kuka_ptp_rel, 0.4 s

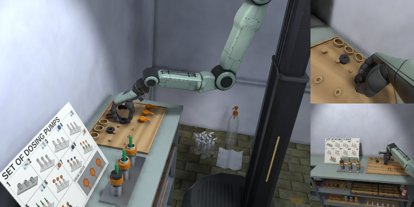R joints -20 8 91 -15 -65 25, 615 159 26, 0 0 -100, 100 -6 0, 31, tips 20 30 148, 31 80 150, 8 79 150, -13 48 75. Torso joints 742. Camera 267 1446 883, 13 -86 -50, -98 -17 4

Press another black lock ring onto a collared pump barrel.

PTP_REL {A1 -2.46, A2 0.67, A3 5.44, A4 -0.82, A5 -6.52, A6 0.75}
GRIP(15.7)
SET_ring({ring_x 0.0, ring_y 1.0, ring_z -2.4})
